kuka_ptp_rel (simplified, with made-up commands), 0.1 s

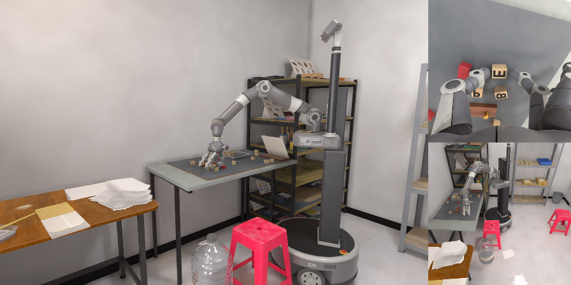R joints -22 55 8 79 -20 51 -49, 645 315 42, 2 6 -100, 39 92 6, 40, tips 0 -33 176, 30 124 157, 0 30 179, -30 125 157. Torso joints 742. Base. Camera 26 1887 491, 37 -92 -17, -93 -37 -1

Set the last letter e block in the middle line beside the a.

GRIP(31.3)
SET_thumb({thumb_x 0.0, thumb_y 2.6, thumb_z 0.0})
SET_middle({middle_x 0.0, middle_y -3.1, middle_z 0.0})
